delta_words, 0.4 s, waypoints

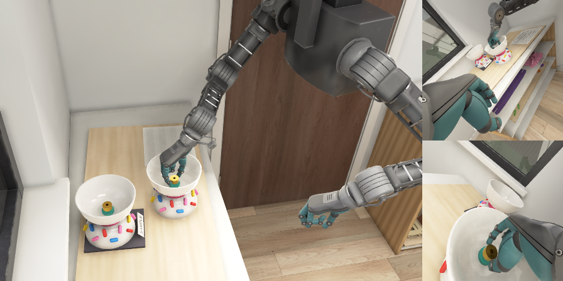R -78 1054 1094, 0 100 0, -89 0 -45, 16, tips 3 24 125, 26 66 126, 7 45 70, -10 41 62. L 340 971 846, 0 100 0, 97 0 -23, 30, tips 15 -25 124, 23 -69 126, 6 -69 125, -10 -40 66. Base. Camera 1183, 3 63 78, 100 -4 0

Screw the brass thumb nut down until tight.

R right 0 close 16t507521499i497479495m500500499r500500500 L right 0 open 1t500500500i500499500m500499500r500500500 B500500500
